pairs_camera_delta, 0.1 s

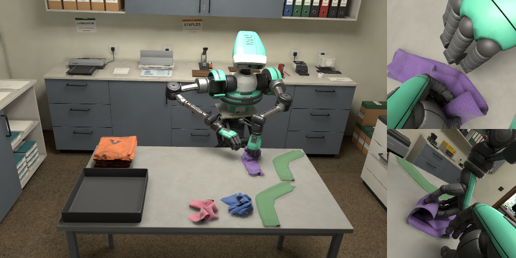R 249 112 1974, 29 93 22, 79 -10 -61, 20, tips 15 29 124, 21 65 125, 4 65 125, -12 65 121, -28 68 110. L 356 133 1983, 23 53 82, 41 -81 42, 16, tips 14 -31 124, 21 -63 125, 4 -62 125, -13 -63 122, -28 -64 110. Base. Camera 1012, 3 -90 -44

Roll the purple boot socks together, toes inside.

R: position x=+0 y=+0 z=+0 grip=+1 thumb thumb_x=+0 thumb_y=+0 thumb_z=+0 index index_x=+0 index_y=+0 index_z=+0 middle middle_x=+0 middle_y=+0 middle_z=+0 ring ring_x=+0 ring_y=+1 ring_z=+0 little little_x=+0 little_y=+0 little_z=+0 | L: position x=-2 y=+2 z=-5 rotation rx=-3.8 ry=-0.9 rz=+1.4 grip=+1 thumb thumb_x=+1 thumb_y=+1 thumb_z=+0 index index_x=+0 index_y=+0 index_z=+0 middle middle_x=+0 middle_y=-1 middle_z=+0 ring ring_x=+0 ring_y=-1 ring_z=+0 little little_x=+0 little_y=-1 little_z=+0 | base forward=+0 left=+0 turn_left=+0.0
